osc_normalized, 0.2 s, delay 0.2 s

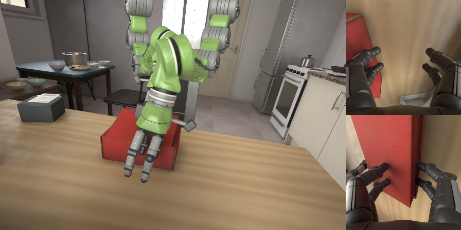R 489 19 853, 33 1 -95, -94 -3 -33, 51, tips 18 -36 146, 18 32 146, -18 32 146, -18 -37 146. L 678 47 825, 18 -17 -97, 98 6 18, 86, tips 18 51 147, 18 -51 146, -18 -51 146, -18 50 147. Base. Camera 1007 158 1103, -91 -14 -40, -19 98 9

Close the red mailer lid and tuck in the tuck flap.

[-0.008, 0.000, -0.052, 0.000, 0.032, 0.002, 0.54, 0.000, 0.010, 0.005, 0.000, -0.010, 0.000, 0.000, -0.011, -0.001, 0.000, 0.019, -0.001, -0.002, -0.001, 0.002, 0.000, 0.000, 0.000, -0.35, 0.000, 0.000, 0.000, 0.000, 0.000, 0.000, 0.000, 0.000, 0.000, 0.000, 0.000, 0.000, 0.000, 0.000, 0.000]
